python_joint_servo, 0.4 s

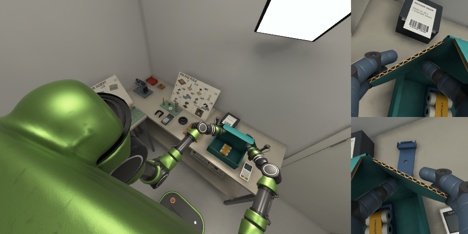R joints -2 4 93 55 -51 67, 665 -126 169, 75 5 -66, -11 -97 -20, 32, tips 0 -22 145, 12 20 147, -12 33 147. L joints -4 4 93 53 -50 69, 665 115 170, 75 -4 -66, 12 -97 20, 35, tips 0 23 146, 12 -23 146, -12 -34 147. Torso joints 750. Base. Camera 91 48 928, 47 39 -79, 64 -77 0
right.servo_j([-0.039, 0.067, 1.619, 0.957, -0.891, 1.174])
right.gripper.move(0.032)
right.move_thumb(0.000, -0.022, 0.145)
right.move_index(0.012, 0.020, 0.147)
right.move_middle(-0.012, 0.033, 0.147)
left.servo_j([-0.067, 0.070, 1.619, 0.933, -0.871, 1.202])
left.gripper.move(0.035)
left.move_thumb(0.000, 0.023, 0.146)
left.move_index(0.012, -0.023, 0.146)
left.move_middle(-0.012, -0.034, 0.147)
torso.move(0.750)
base.move(0.000, 0.000, 0.000)

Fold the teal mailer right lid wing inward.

right.servo_j([-0.153, 0.000, 1.688, 0.803, -0.707, 1.323])
right.gripper.move(0.021)
right.move_thumb(0.000, -0.014, 0.145)
right.move_index(0.012, 0.016, 0.147)
right.move_middle(-0.012, 0.032, 0.147)
left.servo_j([-0.186, 0.005, 1.684, 0.766, -0.684, 1.359])
left.gripper.move(0.024)
left.move_thumb(0.000, 0.015, 0.146)
left.move_index(0.012, -0.017, 0.146)
left.move_middle(-0.012, -0.034, 0.146)
